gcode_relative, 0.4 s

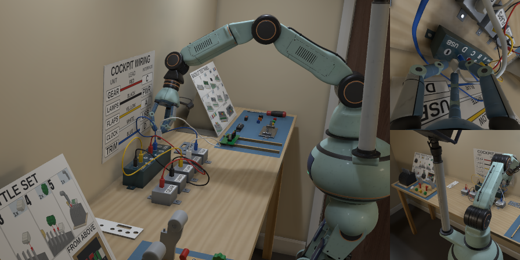R 637 206 126, 4 49 -87, -6 87 49, 22, tips 0 -23 147, 15 8 148, -15 8 148. Base. Camera 82 1815 636, 24 -93 -29, -96 -28 7

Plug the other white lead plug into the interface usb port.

G91 G1 X0.1 Y0.1 Z-7.5 A0.0 B0.0 C0.0 S7.2
